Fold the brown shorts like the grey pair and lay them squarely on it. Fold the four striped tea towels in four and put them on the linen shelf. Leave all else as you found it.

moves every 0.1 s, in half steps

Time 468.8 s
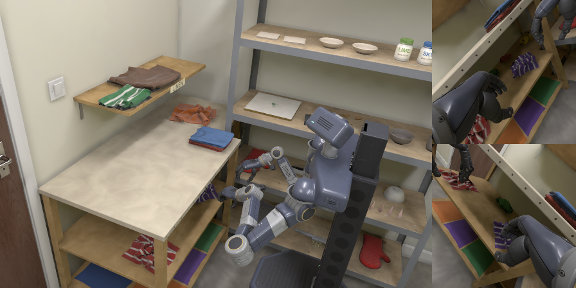C530 R559793658475597499403475497040t515519624i521574625m504574626r487575622l472577609e637805628 L537791603483597520560526424040t515481624i521426625m504425625r487425622l472423609e543760497

R500540500e500540500 L502540499e500540500
R502538501e498540501 L502538501e498538501
R502538501e498540501 L502538499e499540502
R502538499e498540501 L502538499e500540500
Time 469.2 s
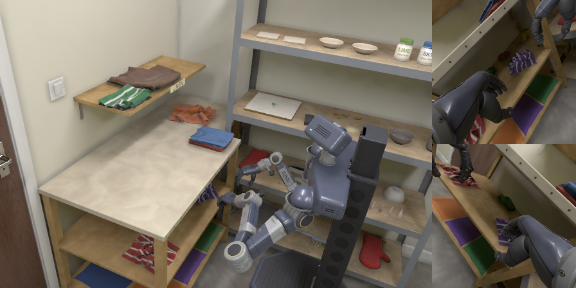C530 R559802658475597499403475497040t515519624i521574625m504574626r487575622l472577609e637814628 L537800603483597520560526424040t515481624i521426625m504425625r487425622l472423609e542769497

R502540499e500540500 L500540500e500542500
R502542499e502540499 L500540500e500542500
R500540500e500540500 L502540499e500540500
R500538500e498540501 L502538499e500538500
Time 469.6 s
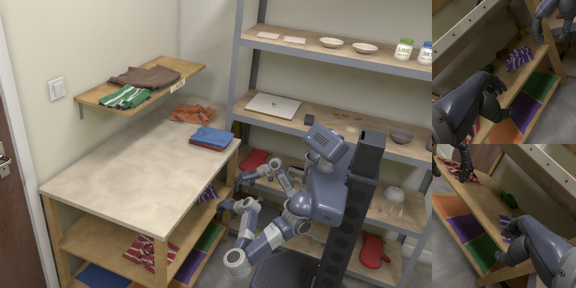C530 R559811658475597499403475497040t515519624i521574625m504574626r487575622l472577609e637823628 L537809603483597520560526424040t515481624i521426625m504425625r487425622l472423609e543778497

R502538499e498540501 L502538499e498540501
R502538499e496542501 L502536499e498540501
R502532499e490542503 L502532499e497536503
R500524500e486534504 L500524500e495528503
